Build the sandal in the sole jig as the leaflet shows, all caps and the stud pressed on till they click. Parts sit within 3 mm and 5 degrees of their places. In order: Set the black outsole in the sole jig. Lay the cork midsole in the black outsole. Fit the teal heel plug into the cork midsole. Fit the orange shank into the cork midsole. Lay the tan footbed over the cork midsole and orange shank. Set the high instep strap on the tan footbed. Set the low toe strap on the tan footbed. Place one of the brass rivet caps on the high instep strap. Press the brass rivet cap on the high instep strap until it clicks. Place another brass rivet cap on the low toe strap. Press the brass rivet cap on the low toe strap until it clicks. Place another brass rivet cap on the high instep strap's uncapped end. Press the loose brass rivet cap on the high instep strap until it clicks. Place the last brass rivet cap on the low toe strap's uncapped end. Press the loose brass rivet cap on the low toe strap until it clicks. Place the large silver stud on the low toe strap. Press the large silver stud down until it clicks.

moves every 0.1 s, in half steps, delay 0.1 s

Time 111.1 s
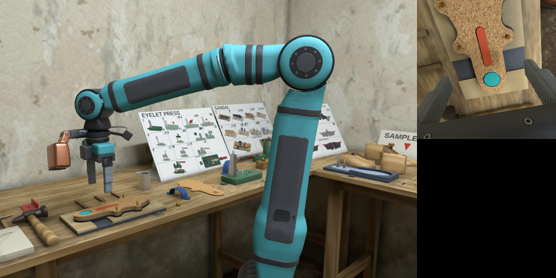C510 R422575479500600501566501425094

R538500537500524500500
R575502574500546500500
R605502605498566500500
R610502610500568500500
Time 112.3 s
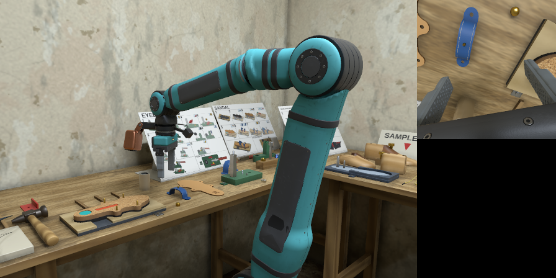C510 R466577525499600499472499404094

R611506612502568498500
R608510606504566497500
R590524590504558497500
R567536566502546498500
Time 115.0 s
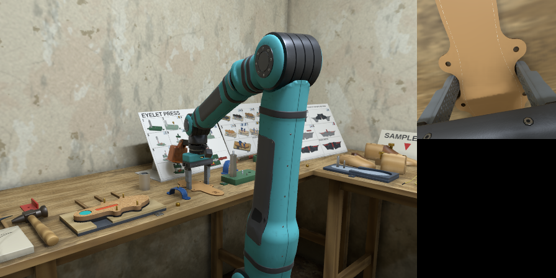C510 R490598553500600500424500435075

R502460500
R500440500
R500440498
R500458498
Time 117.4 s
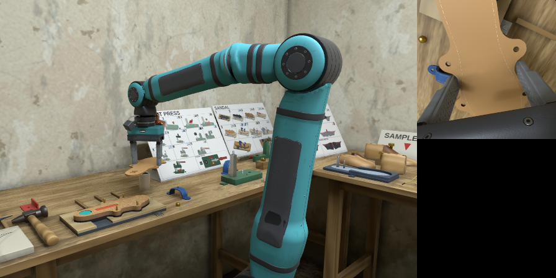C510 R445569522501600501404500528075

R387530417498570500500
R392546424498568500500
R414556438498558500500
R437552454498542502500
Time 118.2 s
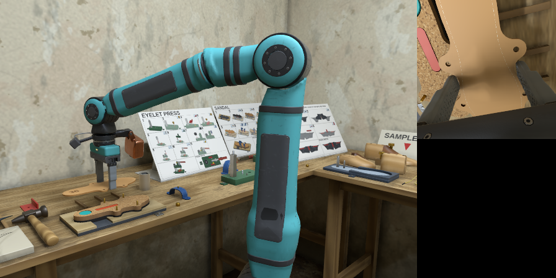C510 R419581503500600500434500575075

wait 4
R502498502
hold
hold
hold
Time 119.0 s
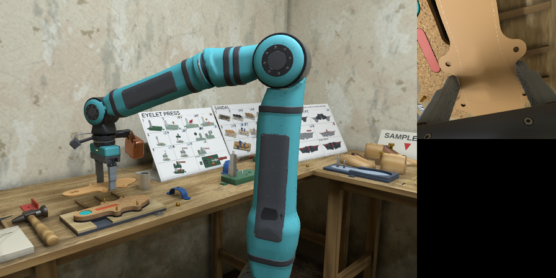C510 R419581503500600500434500575075

R520500478
R540502455
R556504435
R560506433
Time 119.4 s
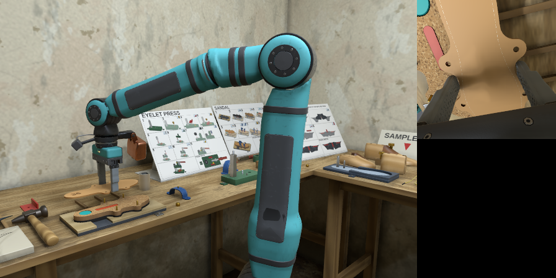C510 R423582499500600500434500575075

R551512442
R541516453
R527516470
R513516485
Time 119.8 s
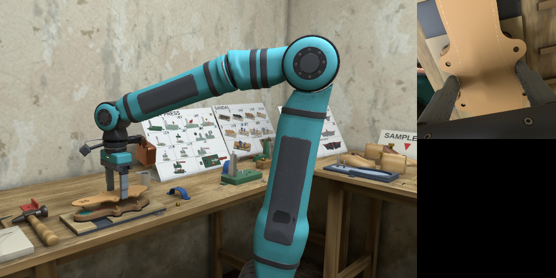C510 R432584489500600500434499575075

R505512497
R502512500
R502512500
R502514500
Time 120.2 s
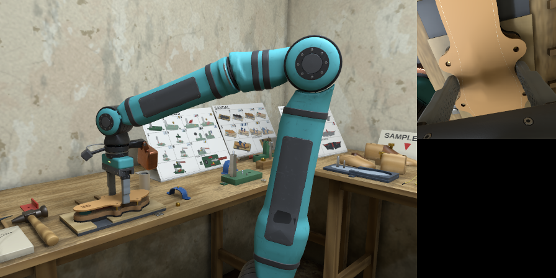C510 R432587488500600500434500575075

hold
hold
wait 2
R502504500
R502510500500500500514
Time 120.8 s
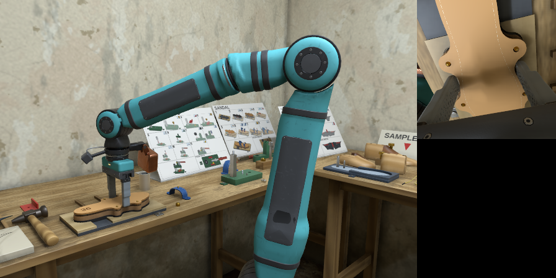C510 R432589488500600500434500575075

R502510500
hold
hold
R502492502
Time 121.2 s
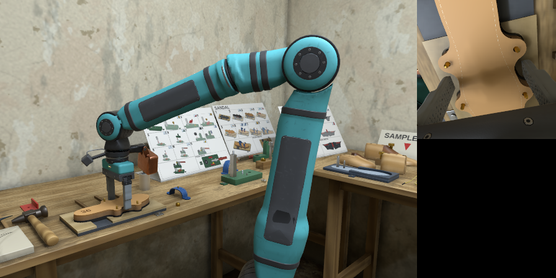C510 R432590488500600500434500575089

R508464509
R519432523500500500462
R546420554
R571434586
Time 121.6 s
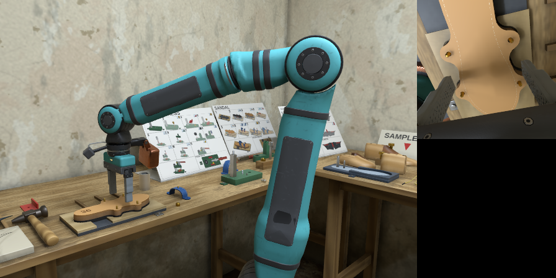C510 R434584490500600500434500575076

R588460609
R596478619
R598488621
R599490623
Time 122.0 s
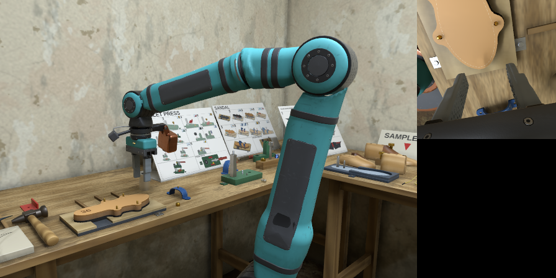C510 R448576509499600499434500575051

R599490623
R599490625
R599492625502498498500
R599492625
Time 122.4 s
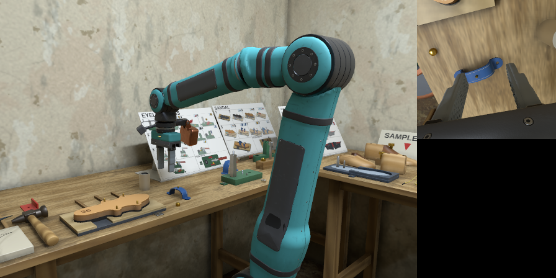C510 R467575533499600499434500575051

R601494622
R601494624
R601496624
R599496625
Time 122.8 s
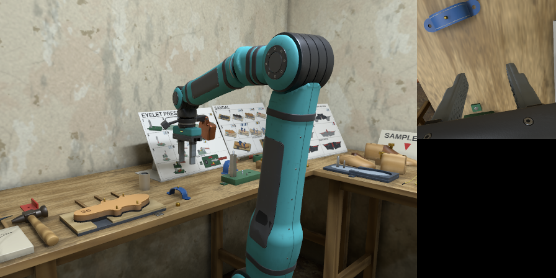C510 R484574555499600499433500575051

R599498623
R599500623
R599500623
R599500623
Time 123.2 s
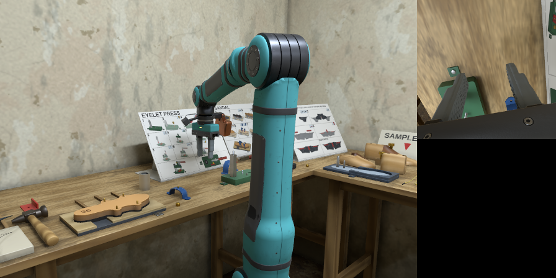C510 R499573573500600499433500575051

R599500623
R598500621502498500500
R585500605502494500500
R568500582502488498500
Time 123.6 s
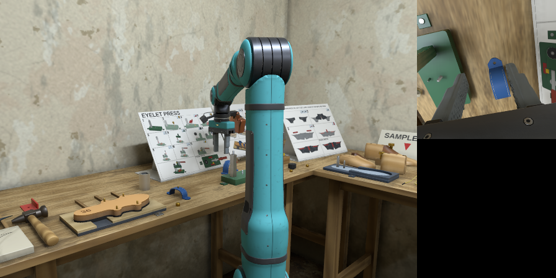C510 R515573595499600499433500574051

R541500551502490498500
R521498524
R507498507502498500500
hold
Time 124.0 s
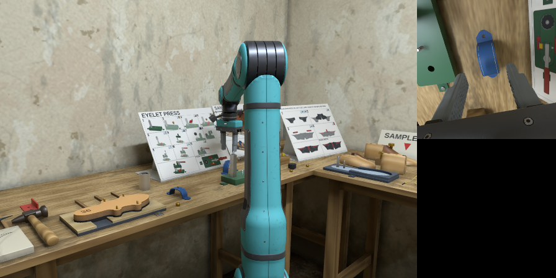C510 R522574604500600500429500571051

hold
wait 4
R499496496
hold
hold
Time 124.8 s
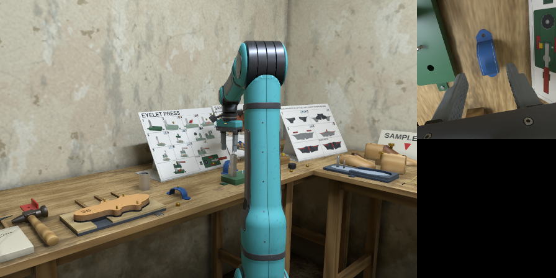C510 R522574604500600500429500570051

hold
hold
R507522505
R510548510500502500500
R510566510
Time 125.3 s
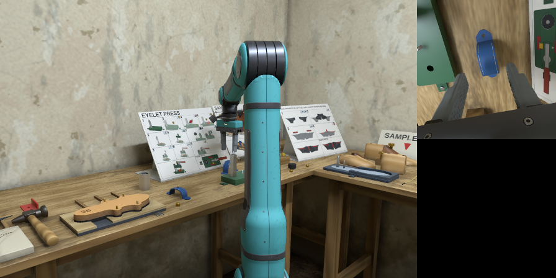C510 R523575604500600500429500570051

R505564505
R502548500
R501534496
R500518498
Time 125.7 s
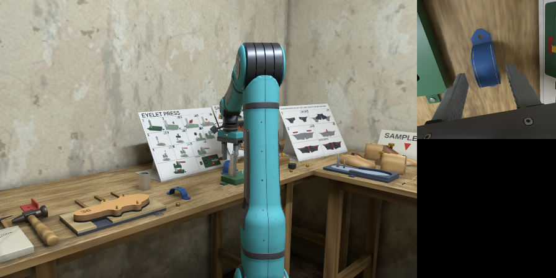C510 R524586606500600500430500571051

hold
hold
R502496498500500500460
R502496498500500500460
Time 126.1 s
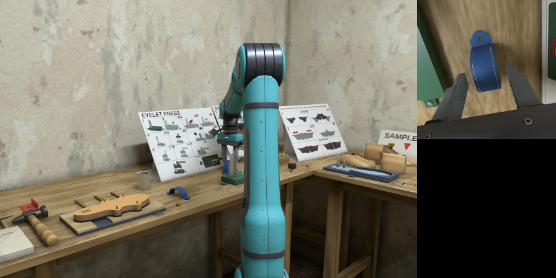C510 R523588606500600500430500571043

R502496498500500500460
R500498498500500500490
R500496498500500500490
R500486498500500500490
R502472498
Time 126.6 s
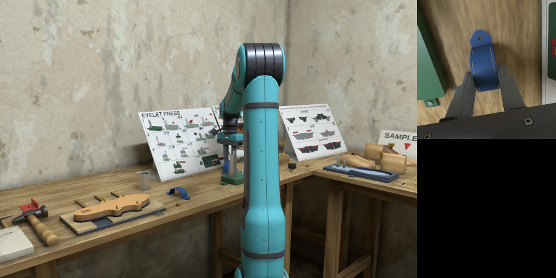C510 R523588606500600500430501571029

R502450498
R501436496
R500446498
hold
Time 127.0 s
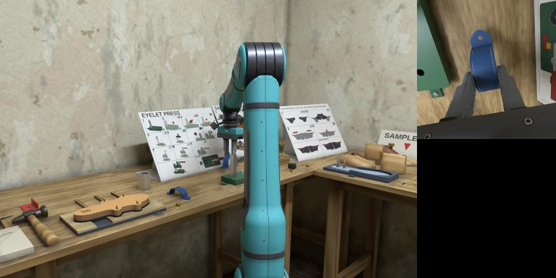C510 R523580606500600500430500571029

hold
R502498498
hold
hold
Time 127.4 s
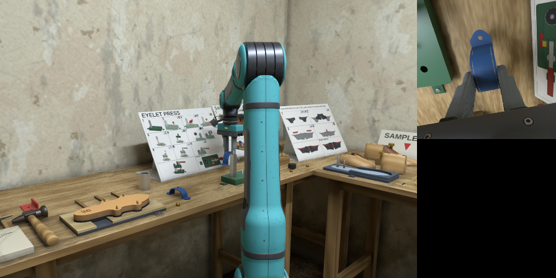C510 R523578606500600500430501571029

hold
R474466462500484500500
R445440423500468500500
R417428386502456500500
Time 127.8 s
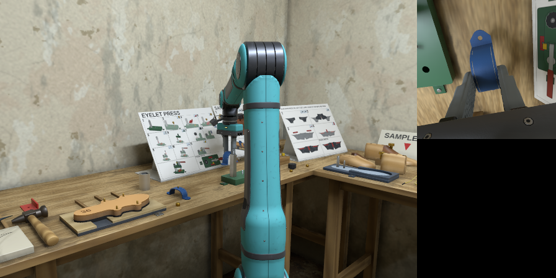C510 R521576603500600499427501568029

R411446373502454502500
R408472372500454502500
R406488370498454502500
R405496366498456500500
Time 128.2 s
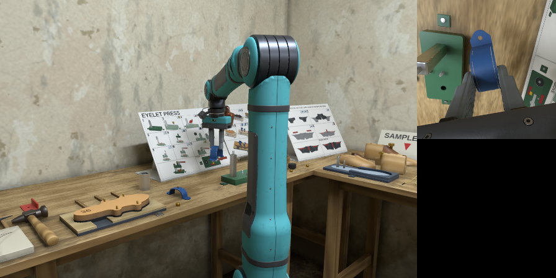C510 R506567582501600501411500545029

R403500367498456500500
R405498364498456502500
R405498366498456502500
R405498366498456502500
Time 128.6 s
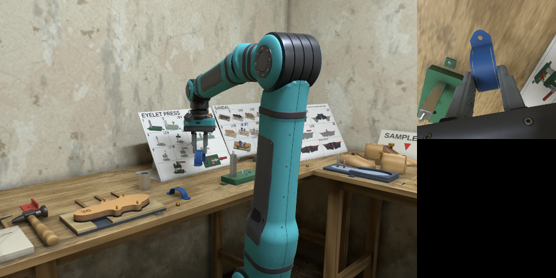C510 R489567559501600500402501520029

R403500367498456502500
R403500367498456502500
R403500367498456502500
R403498367498456500500
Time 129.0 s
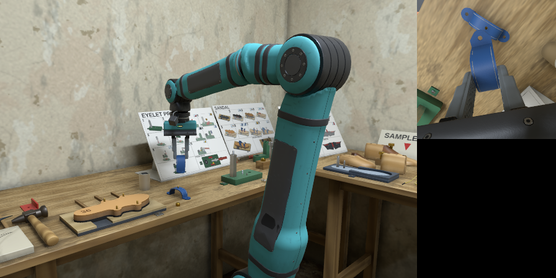C510 R473567536501600501400501493029

R403498367498456500500
R403500367498456500500
R404500369498456502500
R404500369498456502500
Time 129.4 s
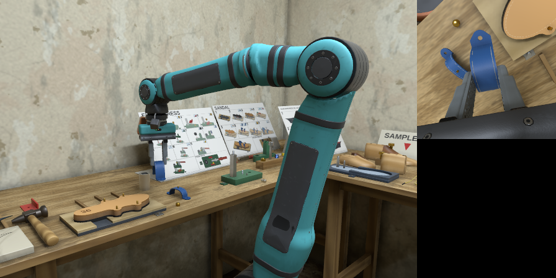C510 R456567513501600501406502467029

R406500370496456503500
R414508381496456503500
R428518400496458501500
R452518434498470500500
